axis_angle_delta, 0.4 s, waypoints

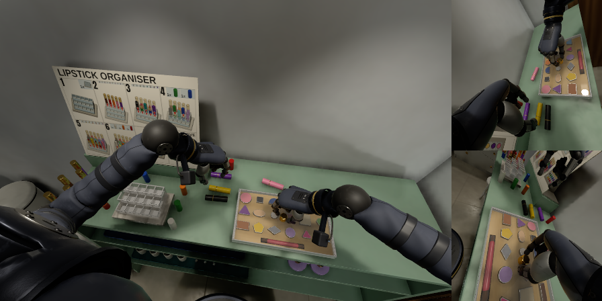R 431 -19 43, 0 0 -100, 23 97 0, 12, tips 15 29 124, 15 67 125, 7 45 63, -10 42 56, -22 41 51. L 409 200 147, 0 0 -100, -78 63 0, 24, tips 15 -20 124, 15 -74 125, 6 -44 74, -10 -40 66, -22 -39 59. Base. Camera 121 32 641, 60 27 -75, 41 -91 0

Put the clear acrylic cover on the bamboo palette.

right position: 0.0 0.0 -0.2; rotation: -0.09 0.04 1.00 0.5; gripper: 2.7; thumb: 0.0 -1.0 0.0; index: 0.0 0.8 0.0; middle: -0.1 -0.1 1.1; ring: 0.0 -0.2 0.6; little: 0.1 -0.2 0.7
left position: 0.0 0.0 0.0; rotation: 0.24 0.22 0.95 0.2; gripper: 2.4; thumb: 0.0 0.0 -0.1; index: 0.0 0.0 0.0; middle: 0.0 0.0 0.0; ring: 0.0 0.0 0.0; little: 0.0 0.0 0.0
base: 0.0 0.0 0.0
